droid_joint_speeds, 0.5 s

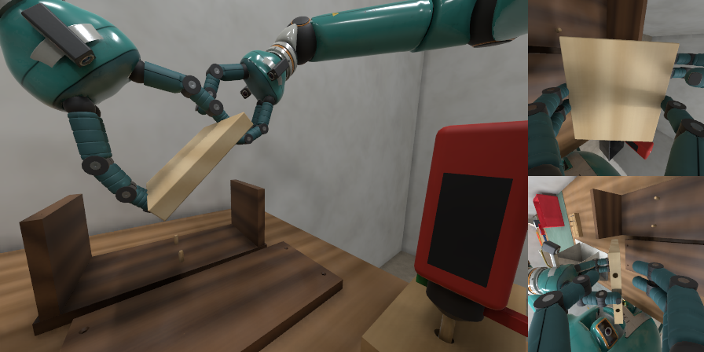R joints 119 95 -85 115 -37 58 -55, 444 -156 254, 0 71 -71, -1 -71 -71, 44, tips 0 -31 146, 12 30 146, -12 30 146. L joints 114 55 -73 120 -81 44 0, 403 -95 206, 0 -70 -71, -1 -71 70, 114, tips 0 66 146, 12 -65 146, -12 -65 147. Torso joints 403. Base. Camera 175 -52 210, 82 -56 -14, -57 -83 0

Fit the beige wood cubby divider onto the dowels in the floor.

[-0.04, -0.12, -0.07, 0.07, -0.09, -0.21, 0.04, 0.65, 0.000, 0.000, 0.000, 0.000, 0.000, 0.000, 0.000, 0.000, 0.000, 0.00, 0.00, 0.00, 0.00, 0.00, 0.00, 0.00, 0.21, 0.000, 0.000, 0.000, 0.000, 0.000, 0.000, 0.000, 0.000, 0.000, 0.001, 0.000, 0.000, 0.000]
